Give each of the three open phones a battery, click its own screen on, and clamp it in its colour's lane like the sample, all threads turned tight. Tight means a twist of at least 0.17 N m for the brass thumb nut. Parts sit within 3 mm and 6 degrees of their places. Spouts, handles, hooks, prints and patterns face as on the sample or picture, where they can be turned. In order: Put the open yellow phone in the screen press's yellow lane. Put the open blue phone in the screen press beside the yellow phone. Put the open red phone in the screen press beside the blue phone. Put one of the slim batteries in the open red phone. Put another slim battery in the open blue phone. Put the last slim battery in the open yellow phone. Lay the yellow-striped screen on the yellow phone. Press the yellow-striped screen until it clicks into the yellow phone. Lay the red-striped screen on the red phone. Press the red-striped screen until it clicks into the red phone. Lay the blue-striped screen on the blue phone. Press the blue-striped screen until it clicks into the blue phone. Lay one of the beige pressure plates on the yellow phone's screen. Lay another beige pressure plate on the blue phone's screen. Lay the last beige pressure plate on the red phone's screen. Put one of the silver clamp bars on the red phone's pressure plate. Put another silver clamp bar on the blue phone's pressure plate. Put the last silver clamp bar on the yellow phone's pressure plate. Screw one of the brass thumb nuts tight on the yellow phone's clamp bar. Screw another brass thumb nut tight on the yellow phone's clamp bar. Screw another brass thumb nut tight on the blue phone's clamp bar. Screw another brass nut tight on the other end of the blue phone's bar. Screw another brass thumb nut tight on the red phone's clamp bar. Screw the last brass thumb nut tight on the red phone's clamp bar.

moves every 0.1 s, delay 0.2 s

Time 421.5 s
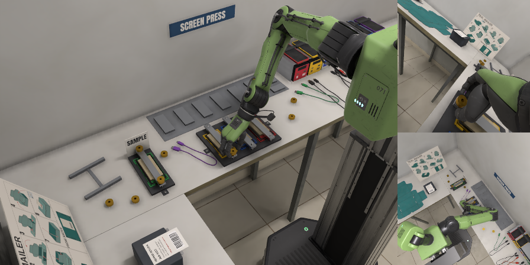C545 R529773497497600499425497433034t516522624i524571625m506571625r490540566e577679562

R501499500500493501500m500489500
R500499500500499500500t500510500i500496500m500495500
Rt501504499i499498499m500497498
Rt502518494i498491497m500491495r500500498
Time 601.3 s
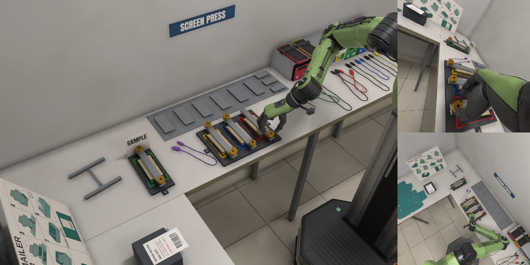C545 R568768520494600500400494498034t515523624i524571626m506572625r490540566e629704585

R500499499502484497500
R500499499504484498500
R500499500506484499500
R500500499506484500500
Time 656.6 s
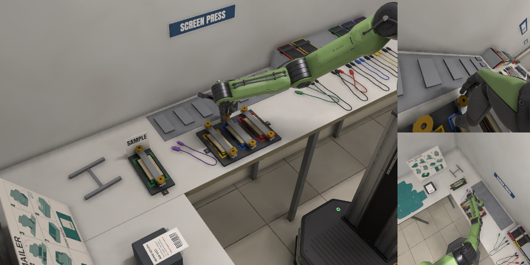C545 R525773545499600499541501591049t510509624i524573626m506572625r490540566e588712532

Rt503507500
Ri500499500
hold
hold
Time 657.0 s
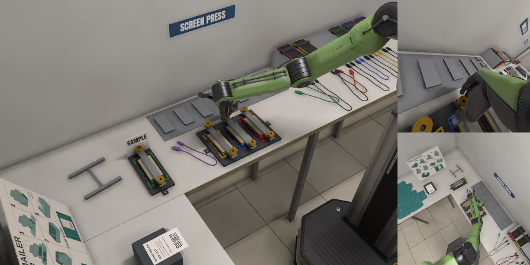C545 R525773546499600499541501591036t515521624i524572625m506572625r490540566e588712532

R500500500
hold
hold
hold
hold
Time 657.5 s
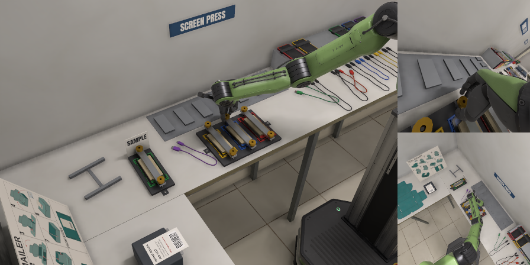C545 R525773546499600499541501591034t515522624i524571625m506572625r490540566e588712532

R500495500e500495500
R501487500e500487500
R501479500e500480500
R501474500e500477501
R501472501e500477502
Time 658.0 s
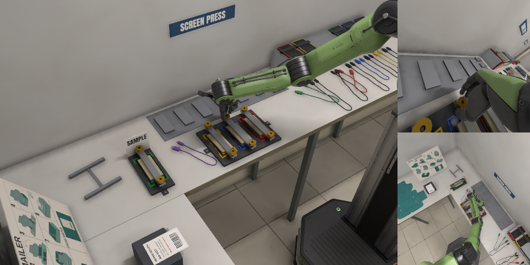C545 R525771546500600499541501591034t515522624i524571625m506572625r490540566e588709532

R500475501e500478501
R500478500e500478500
R500481499e500478499
R501487500e500482498
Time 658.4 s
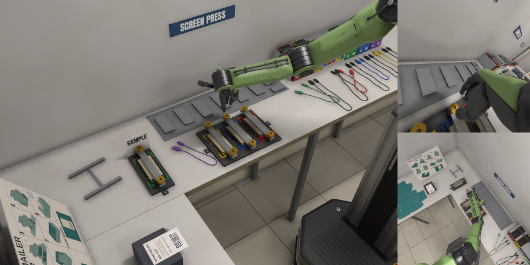C545 R525760546500600499541501591034t515522624i524571625m506572625r490540566e588699533

hold
hold
hold
hold
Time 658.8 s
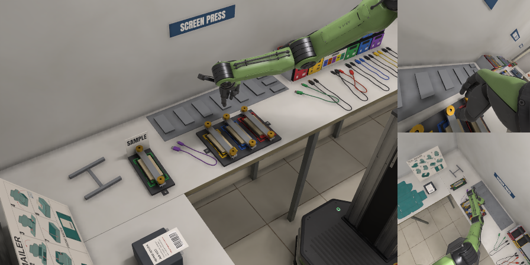C545 R526753546499600499541501591034t515522624i524571625m506572625r490540566e588691532

hold
hold
hold
hold
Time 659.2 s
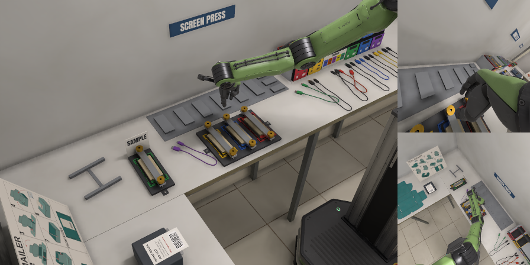C545 R525754546500600499541501591034t515522624i524571625m506572625r490540566e588692532

hold
hold
hold
hold
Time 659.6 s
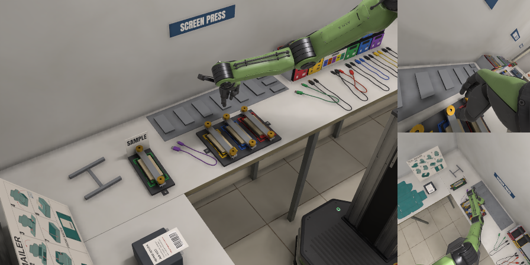C545 R525753546500600499541501591034t515522624i524571625m506572625r490540566e588692532

hold
hold
hold
hold
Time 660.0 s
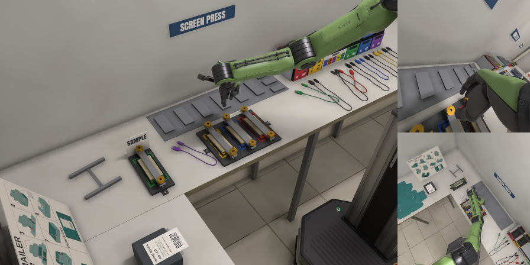C545 R525753546500600499541501591034t515522624i524571625m506572625r490540566e588692532

done
